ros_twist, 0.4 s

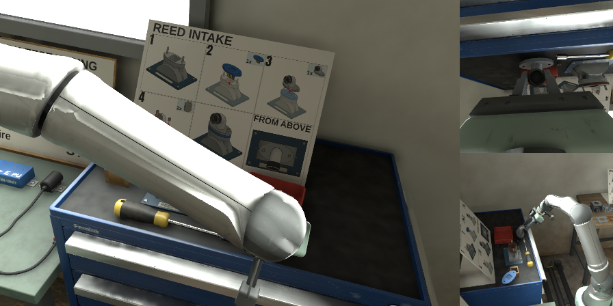R 355 -453 65, 67 0 -74, -1 100 0, 34. Camera -94 -447 522, 81 13 -57, 23 -97 11

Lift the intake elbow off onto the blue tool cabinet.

twist: {linear: {x: 0.000, y: 0.000, z: -0.029}, angular: {x: 0.00, y: 0.00, z: 0.00}}
gripper: {position: 0.024}
